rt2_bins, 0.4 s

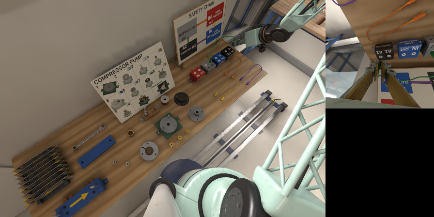R 958 120 112, 45 42 -79, -68 73 0, 11. Base. Camera 34 234 840, 37 17 -92, 41 -91 0

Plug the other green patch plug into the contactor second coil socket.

0 128 128 122 128 128 128 255 128 128 128
